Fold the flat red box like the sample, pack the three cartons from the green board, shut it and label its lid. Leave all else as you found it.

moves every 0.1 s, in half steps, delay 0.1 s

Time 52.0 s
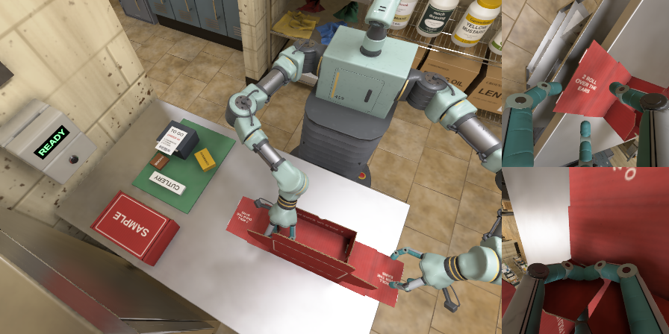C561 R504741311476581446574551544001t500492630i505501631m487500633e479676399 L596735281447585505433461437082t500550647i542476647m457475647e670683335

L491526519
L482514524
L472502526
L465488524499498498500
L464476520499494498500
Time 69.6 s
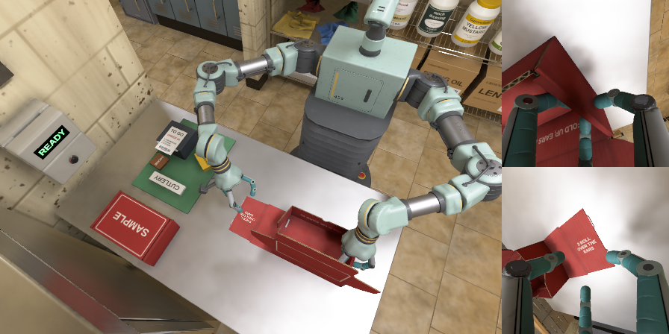C561 R475725342530588463507536593070t500457646i538522646m463522646e454673434 L557732290484594470589500455027t500521632i518489633m481489633e634668329

L502498501t500497500i496503500m504502500
Lt500497500i495503500m505502500
Lt500502500i495503500m505502500
Li495503500m504503500
Li495503500m504503500
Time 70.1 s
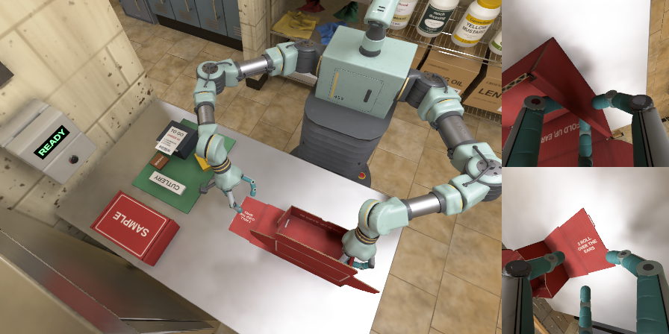C561 R475725342530588463507536593070t500457646i538522646m463522646e454673434 L558732290484594470589500455015t500520632i511493633m487492633e634668329

Li495503499m504503500
Li495503499m505502500
Li495503499m505502499
Lm505503500
Lt500495498i496502496m504502496
Lt500487494i487507488m513507488
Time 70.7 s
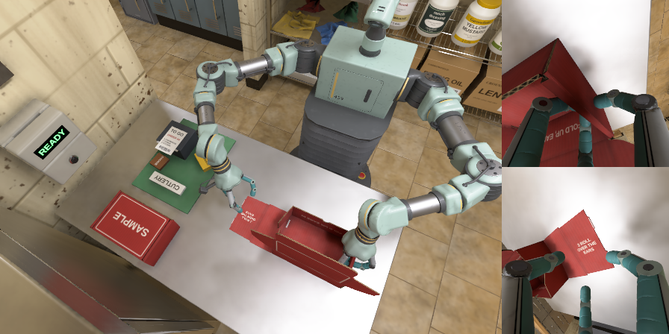C561 R475725342530588463507536593070t500457646i538522646m463522646e454673434 L557732290484594470589500455008t500522633i506497633m493496633e634668329

Lt500481488i479511477m521511477
Lt500481487i477513474m523513475
Lt500481487i477514475m523513476
hold
hold
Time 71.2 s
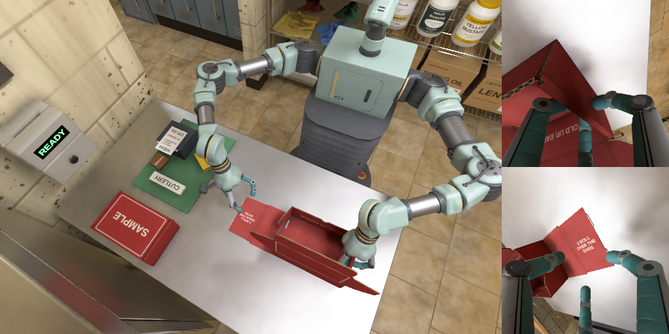C561 R475725342530588463507536593070t500457646i538522646m463522646e454673434 L557732290484594470589500454004t500518632i505496632m495496632e634668329

hold
hold
hold
hold
hold
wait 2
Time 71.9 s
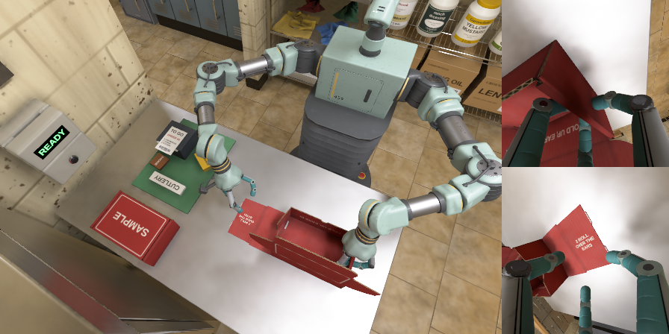C561 R475725342530588463507536593070t500457646i538522646m463522646e454673434 L557732290484594470589501455004t500517632i505496632m495496632e634668329

R509500495
R519502486
R535510469
R552514454499500498500
R564520441
R571522435497500497500
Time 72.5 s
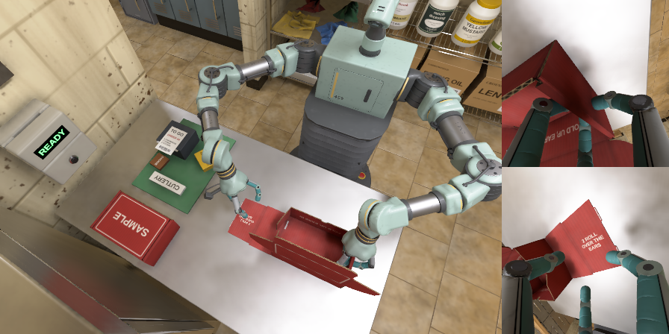C561 R481727336531588464508536593070t500457646i538522646m463522646e456674430 L557732290484594470589500455004t500517632i505496632m495496632e634668329

R573522436
R571520441497500497500 Lt500481486
R565514451
R556510462
R550506470
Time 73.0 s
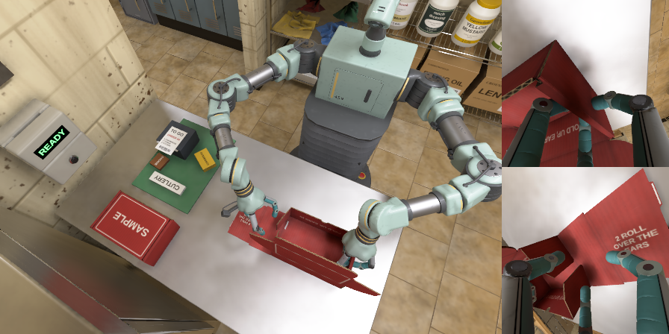C561 R495732323533587463508537593070t500457646i538522646m463522646e463677416 L558732290484594470589501455004t500517632i505496632m495496632e634668329

R545502475
R544502477
R540500480
R523500492m500499500e517498481
R500496506
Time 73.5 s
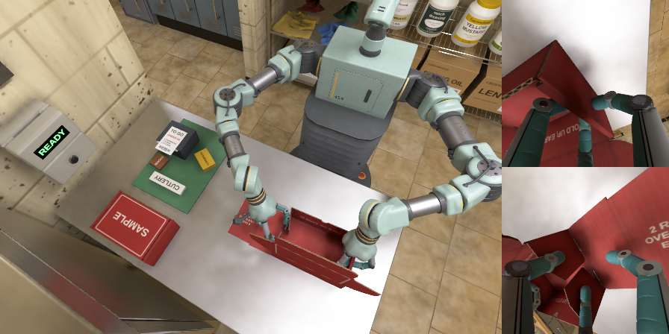C561 R503733318533587462508537593070t500457645i538522646m463522646e468678410 L558732290484594470589501455004t500517632i505496632m495496632e634668329

R469492523
R446488538
R429486549
R423488559
R418488564499498498500
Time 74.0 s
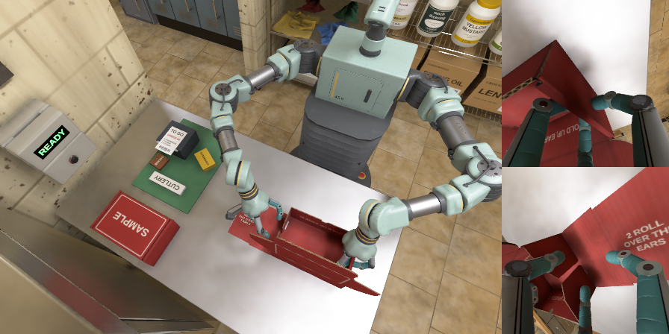C561 R495731323533587462508537592070t500457646i538522646m463521646e465677414 L558732290484594470589501455004t500517632i505496632m495496632e634668329

R419488568
R422488570
R430488567499500498500
R443490555
R459492540
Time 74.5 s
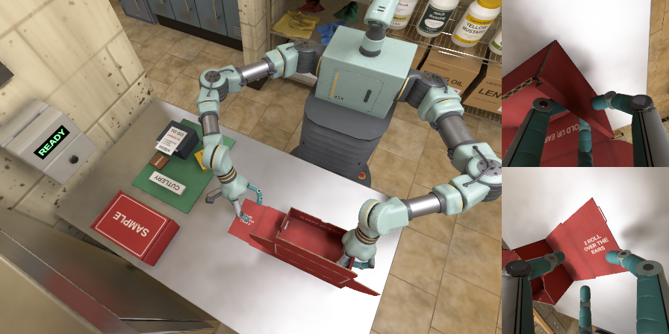C561 R479730337534586462508538592070t500457646i538522646m463521646e456677429 L557732290484594470589501455004t500517632i505496632m495496632e634668329

R479494522
hold
hold
hold
hold
R502506501499500498500 L498486492514500492500
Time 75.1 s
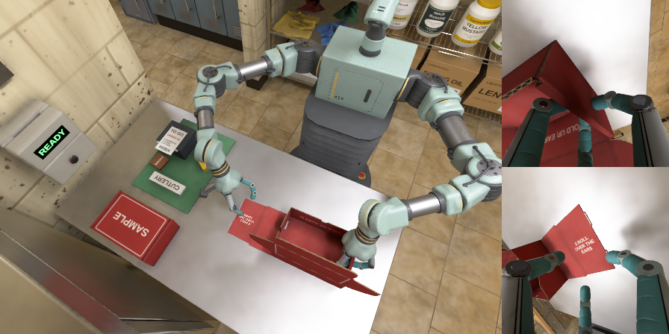C561 R475729340534586462508538592070t500457646i538522646m463521646e453677434 L557732290484594470589501455004t500517632i505496632m495496632e634668329

R506516500499500496500 L493476483529500484500
R508526500 L491474482531500483500
R510530499 L491480490524500489500
R510530499 L496486495515500494500
R514526498 L499490498
